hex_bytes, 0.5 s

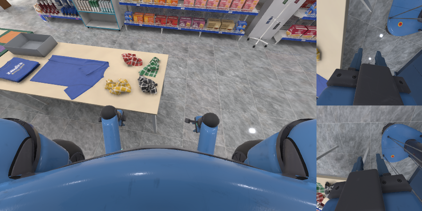R 254 708 209, 0 99 14, 0 14 -99, 41. L -247 708 250, 0 99 14, 0 14 -99, 40. Base. Head 0 62. Camera 810, 0 88 47, 100 0 0

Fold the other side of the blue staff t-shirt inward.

800800800800800800919800800800800800800932828B31645800800
